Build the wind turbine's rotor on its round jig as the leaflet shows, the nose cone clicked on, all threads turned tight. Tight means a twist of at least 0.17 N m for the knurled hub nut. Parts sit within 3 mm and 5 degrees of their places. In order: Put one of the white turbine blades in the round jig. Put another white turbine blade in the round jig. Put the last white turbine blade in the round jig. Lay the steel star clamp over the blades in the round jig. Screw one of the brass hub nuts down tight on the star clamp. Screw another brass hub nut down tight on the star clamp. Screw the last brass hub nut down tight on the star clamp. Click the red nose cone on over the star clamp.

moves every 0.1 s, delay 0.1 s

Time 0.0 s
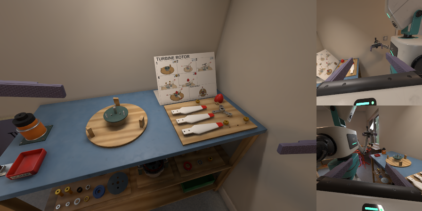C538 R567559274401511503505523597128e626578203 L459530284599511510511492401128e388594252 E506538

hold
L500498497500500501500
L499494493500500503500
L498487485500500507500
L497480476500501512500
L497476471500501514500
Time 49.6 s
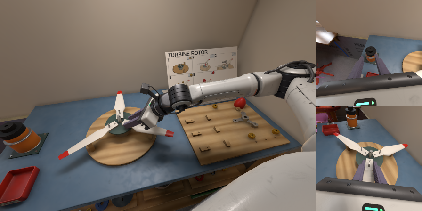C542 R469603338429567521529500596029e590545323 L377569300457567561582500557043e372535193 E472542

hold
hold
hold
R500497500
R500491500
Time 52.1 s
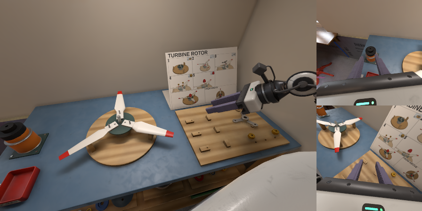C542 R558591349444570544562500579052e634541256 L377570300457567561582500557043e372535193 E472542

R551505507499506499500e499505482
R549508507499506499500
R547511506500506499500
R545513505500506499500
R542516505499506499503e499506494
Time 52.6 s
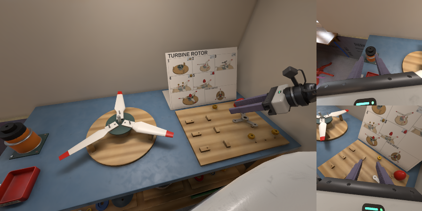C542 R586596352450571549570500571053e633544245 L377570300457567561582500557043e372535193 E472542

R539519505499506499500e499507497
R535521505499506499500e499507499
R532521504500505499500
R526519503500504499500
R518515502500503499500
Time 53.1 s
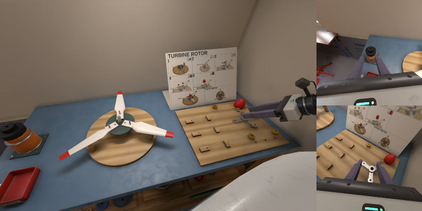C542 R605607355455572553577500564056e633549244 L377570300457567561582500557043e372535193 E472542

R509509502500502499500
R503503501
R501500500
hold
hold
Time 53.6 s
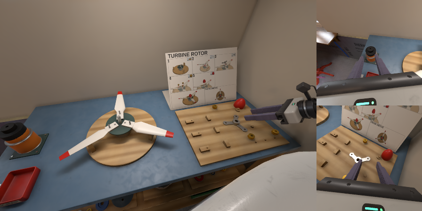C542 R609610355457572554578500562056e633549244 L377570300457567561582500557043e372535193 E472542

hold
R496498498
R491495496501499501500
R483491494502498502500
R476490491502498502500
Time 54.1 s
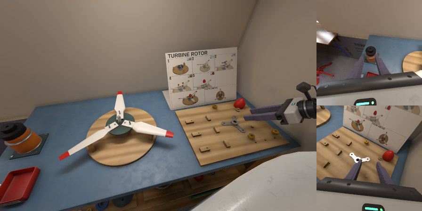C542 R606608354456571555578500563056e633549243 L377570300457567561582500557043e372535193 E472542

R474497490503497503500e498504489
R475505490504497503500e496512489
R483509494503498502500e497510493
R491509497501498501500
R497506499500499501500
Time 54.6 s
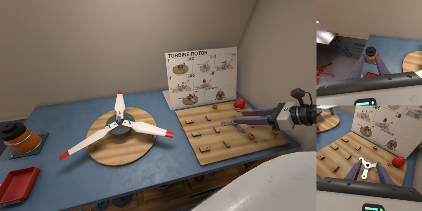C542 R595609350451567556575499566056e631551238 L377570300457567561582500557043e372535193 E472542

hold
hold
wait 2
R499503501
R498507502
R496511504
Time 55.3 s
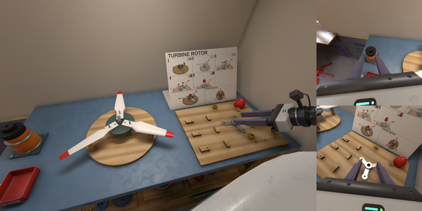C542 R594610350450566556575500566056e631552238 L377570300457567561582500557043e372535193 E472542

R495514505
R496512505
R498508503
R499504501
hold
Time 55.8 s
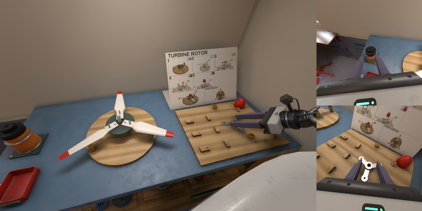C542 R592616352450566556575500566056e632553241 L377570300457567561582500557043e372535193 E472542

hold
R500500500500500500460
R500500500500500500460
R500500500500500500460
R500500500500500500460
R500500500500500500469
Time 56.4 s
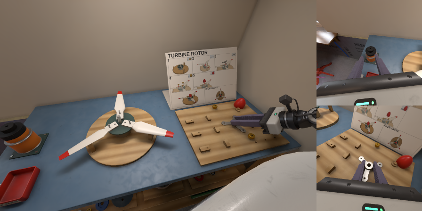C542 R592617352450566556575500566031e632553241 L377570300457567561582500557043e372535193 E472542

hold
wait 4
R500494500
R500485500
R499472500e501492496
R495461499500499500500e501491496
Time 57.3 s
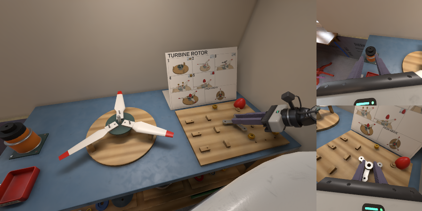C542 R592612352450566556575500566031e632552241 L377570300457567561582500557043e372535193 E472542

R485457499500497500500e501491500
R473460498500495501500e502489503
R460471497501493501500e502491511
R451483496501491500500e503493514
R448489496500491500500e503493520
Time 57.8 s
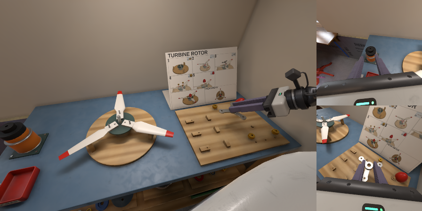C542 R578593351446567551569500573031e633546242 L377570300457567561582500557043e372535193 E472542

R447491496500491501500e502495525
R447492496500490501500e501495530
R447493495500490501500e500495532
R447492495501491500500e498495535
R447492495501491500500e495496539
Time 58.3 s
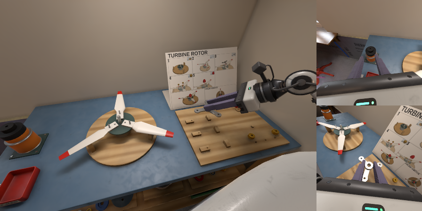C542 R549589348437567540554500584031e634543257 L377570300457567561582500557043e372535193 E472542

R447492495500490501500
R448492496500490501500
R448493495500490500500
R448492495500491500500
R448492495500491501500
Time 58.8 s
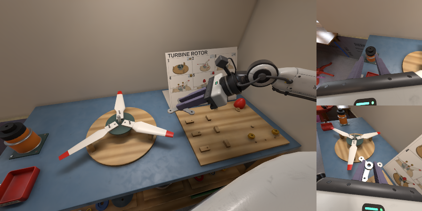C542 R519585346431567528538500593031e629540281 L377570300457567561582500557043e372535193 E472542

R449493495501491501500
R450494495501491501500
R451496495500491500500
R454500496500491500500e466495535
R457503497500492501500e468494530
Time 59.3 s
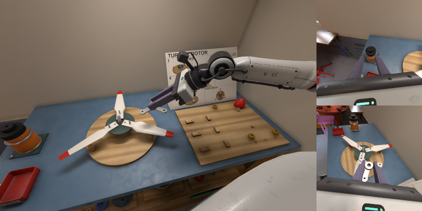C542 R491582343427567515521500598031e613538306 L377570300457567561582500557043e372535193 E472542

R460505497500493501500
R464507496501494500500
R473506497501495500500
R484504498500497500500
R493501499
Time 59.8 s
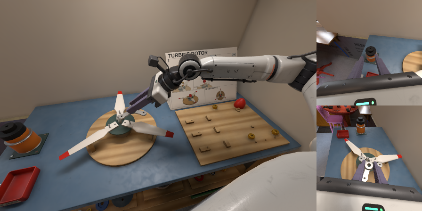C542 R472586341426567507509500600031e597537320 L377570300457567561582500557043e372535193 E472542

hold
hold
R501500500500499501500
hold
R497499501
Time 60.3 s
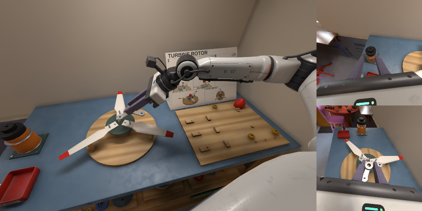C542 R471586341425566506508500600031e595537321 L377570300457567561582500557043e372535193 E472542

R492499500
R485500499
R477500499
R474502498
R477505498
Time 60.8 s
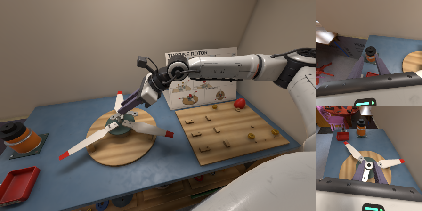C542 R463586341425566506508500600031e589537324 L377570300457567561582500557043e372535193 E472542

R485507499
R494508500
R499508500
R500508500
R500510500500500499500e498500502
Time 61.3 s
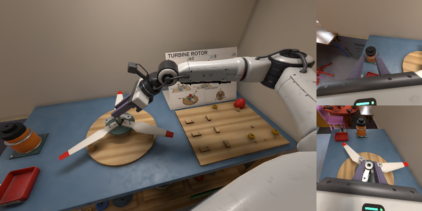C542 R457591341425566506508500600031e582539326 L377570300457567561582500557043e372535193 E472542

R500511500e498500501
R500511500e500503500
R501513499e499506500
R500512499e500506500
R500510500e500504500
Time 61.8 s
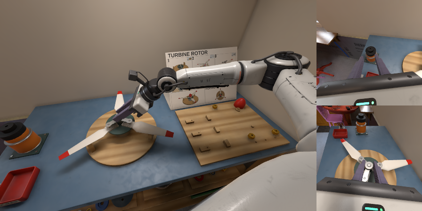C542 R458597341426567506508500600031e581540327 L377570300457567561582500557043e372535193 E472542

R500507500e500502500
Re500501500
R500501500
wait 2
R500501500500500500513
hold
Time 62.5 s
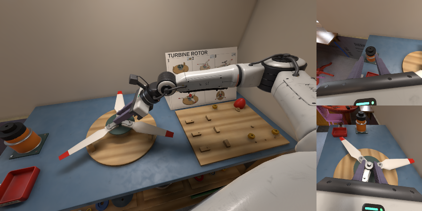C542 R457600341426567506508500600031e581542327 L377570300457567561582500557043e372535193 E472542

hold
hold
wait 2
R500496500
R500490500
R503480501
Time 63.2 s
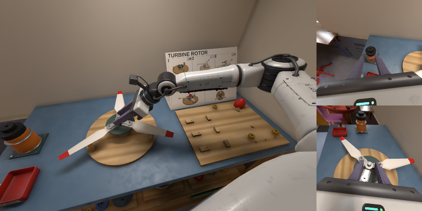C542 R457600341426567506508500600044e581542327 L377570300457567561582500557043e372535193 E472542

R507468502500500499500
R520469506500499496500
R537484512500498492500
R548497515499497491500
R551502516499497490500e526494487
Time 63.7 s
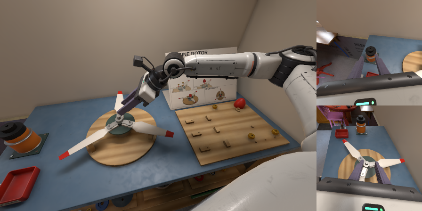C542 R467587344430571505507499600044e588536324 L377570300457567561582500557043e372535193 E472542

R552505516499497490500
R552506516500498490500
R552507517500498489500
R552506517500497489500
R552505517500497489500
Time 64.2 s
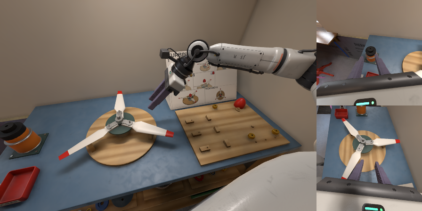C542 R495589352444583501502500600044e600535317 L377569300457567561582500557043e372535193 E472542

R552505516500498489500
R552505517500498490500
R553506517500498490500e508496493
R553506517500498489500
R552505517501497489500
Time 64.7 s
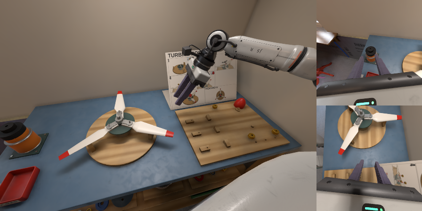C542 R525592361460592499497500600044e607535312 L377570300457567561582500557043e372535193 E472542

R551506516501497489500
R550508516501498489500
R548511515501498490500
R545514514501498490500
R542518513500498490500
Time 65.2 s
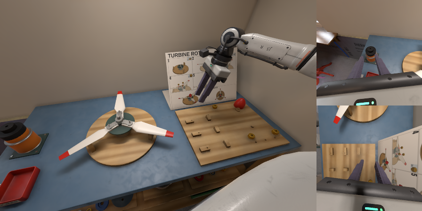C542 R553596370479598499492500600044e610535310 L377570300457567561582500557043e372535193 E472542

R539520513501498491500
R536521512501498492500
R533523511501498492500
R526520509501498493500
R517515506501499495500
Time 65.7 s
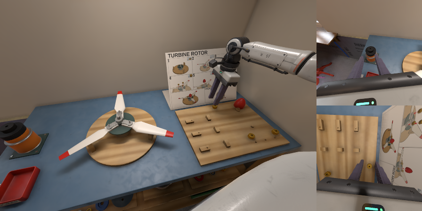C542 R574608377495600499488501599044e609537310 L377570300457567561582500557043e372535193 E472542

R509509503501500497500
R504504501
hold
hold
hold
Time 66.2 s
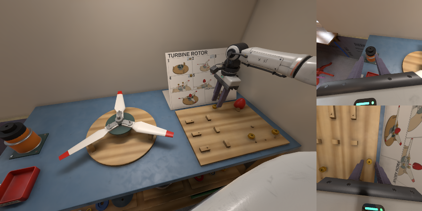C542 R579612378500600500487500599044e609538310 L377570300457567561582500557043e372535193 E472542

R499505500e499498500
R499512500e498499500
R500515499
R500513500
R500508500
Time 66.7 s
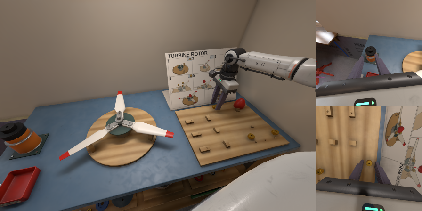C542 R579618378500600500487500599044e609539310 L377570300457567561582500557043e372535193 E472542

hold
hold
R500499500501500500460
R500500500501500500460
R500500500500500500460
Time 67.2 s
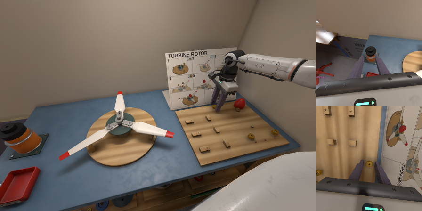C542 R579619378500600500487500599044e609539310 L377570300457567561582500557043e372535193 E472542

R500500500
R500500500500500500460
R500500500
hold
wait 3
R500494500
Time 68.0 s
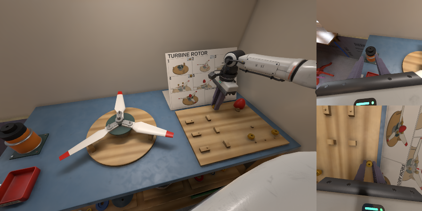C542 R579619378500600500487500599024e609539310 L377570300457567561582500557043e372535193 E472542

R500486500
R499474500
R497464499500499500500
R488459496500497500500
R478461491499494500500
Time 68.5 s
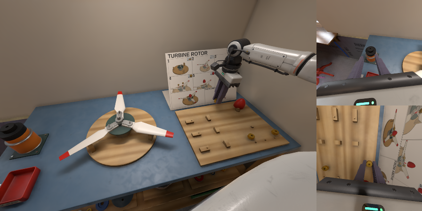C542 R578606378500600501486499599024e610537310 L377570300457567561582500557043e372535193 E472542

R466471487499491500500
R457483484499489500500e490492508
R453492482500488500500e489493509
R453494482500487500500e487495510
R453495481499487500500e485495511
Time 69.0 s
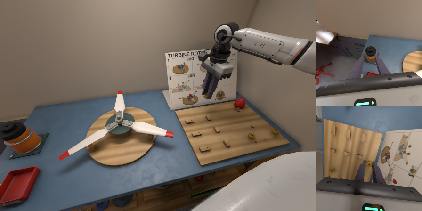C542 R556594370500600501467499594024e606533312 L377570300457567561582500557043e372535193 E472542

R453495481499487500500e481494513
R452495482500487501500
R452495482500488501500
R453495482500488501500
R453495482500487500500
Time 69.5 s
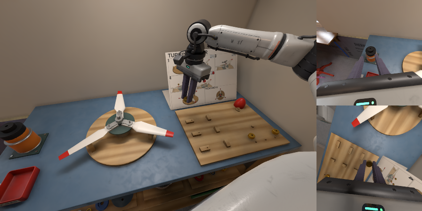C542 R530591360500600500445500584024e595529320 L377569300457567561582500557043e372535193 E472542

R453495482500487500500
R453495482499488501500e467492512
R453495482499488501500
R453495482500487500500
R453496481500487500500
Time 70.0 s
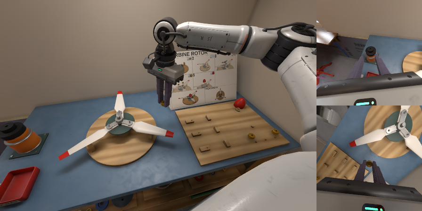C542 R504588350500600500427500568024e577526327 L377570300457567561582500557043e372535193 E472542

R453496482500487501500
R453498482500488501500
R454502482500488501500
R459507484500488501500
R466510487501489501500e469501498
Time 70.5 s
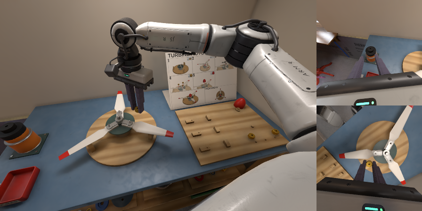C542 R478588340500600499412501548024e555525330 L377570300457567561582500557043e372535193 E472542

R480513492501492500500
R493512497500495500500
R499508500
hold
hold
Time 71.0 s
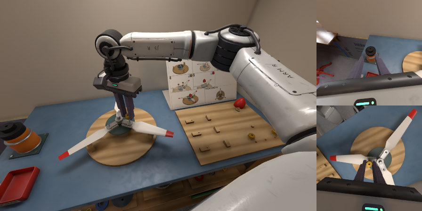C542 R471593337500600500408500538024e545527329 L377570300457567561582500557043e372535193 E472542

hold
R500503500
R500507500
R501509500
R501510500
R500510501
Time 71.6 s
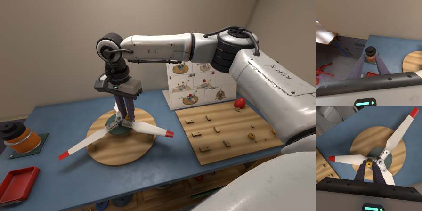C542 R471596337500600500408500538024e546528329 L377570300457567561582500557043e372535193 E472542

R500509501
R500506500
hold
hold
R500502500500522501500
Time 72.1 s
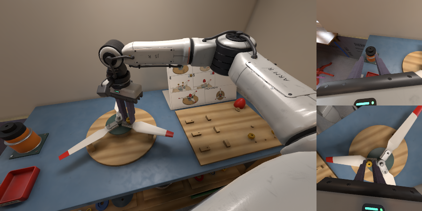C542 R471599337500600500408500538024e546530330 L377569300457567561582500557043e372535193 E472542

R500502500500545501500
R500501500500554500500
R500501500500554500500
R500501500500554500500e500493499
R500501500500554500500
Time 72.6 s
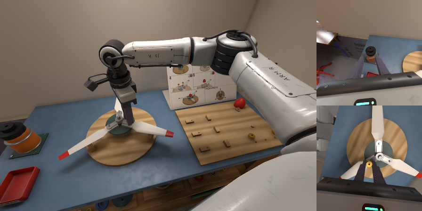C542 R471599337500600500458500591024e546529330 L377570300457567561582500557043e372535193 E472542

R500501500500554500500
R500501500500554500500
R500501500500554500500
R500501500500554500500
R500501500500553500500
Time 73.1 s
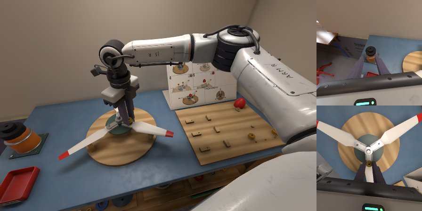C542 R471599337500600500556500583024e546526329 L377570300457567561582500557043e372535193 E472542

R500501500500553500500
R500501500500554500500
R500501500500554500500e499494499
R500501500500554500500
R500501500500554500500
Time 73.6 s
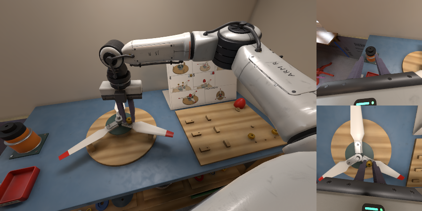C542 R471600337500600500600500496024e545524329 L377570300457567561582500557043e372535193 E472542

R500501500500554500500
R500500500500553500500e499492498
R500500500500553500500
R500500500500550500500
R500500500500531500500
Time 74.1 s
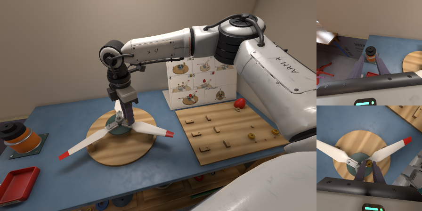C542 R471600337500600500549500413024e545521328 L377570300457567561582500557043e372535193 E472542

R499500500500511500500
hold
hold
R500500500500500500510
R500500500500500500508
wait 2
